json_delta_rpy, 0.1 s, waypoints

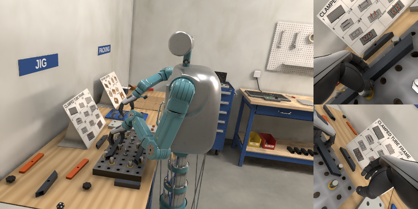R 381 -219 168, 0 0 -100, 94 35 0, 30, tips 15 24 124, 24 70 125, 7 70 125. L 380 1 56, -1 -1 -100, -100 1 1, 20, tips 15 -30 124, 24 -65 125, 6 -65 125. Base. Camera 47 1239 733, 9 -95 -30, -99 -12 10

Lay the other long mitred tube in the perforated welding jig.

{"right": {"position": {"x": 0.6, "y": 0.9, "z": -0.1}, "rotation": {"roll": 0.0, "pitch": 0.0, "yaw": -0.3}, "grip": 0.31, "thumb": {"thumb_x": 0.2, "thumb_y": -0.7, "thumb_z": 0.0}, "index": {"index_x": 0.0, "index_y": 0.1, "index_z": 0.0}, "middle": {"middle_x": 0.0, "middle_y": 0.1, "middle_z": 0.0}}, "left": {"position": {"x": 0.0, "y": 0.0, "z": 0.7}, "rotation": {"roll": 0.3, "pitch": -0.3, "yaw": 0.4}, "grip": 0.07, "thumb": {"thumb_x": 0.0, "thumb_y": 0.2, "thumb_z": -0.9}, "index": {"index_x": -0.2, "index_y": -0.9, "index_z": 0.0}, "middle": {"middle_x": 0.1, "middle_y": -0.9, "middle_z": 0.0}}, "base": {"forward": -0.1, "left": 0.0, "turn_left": 0.0}}
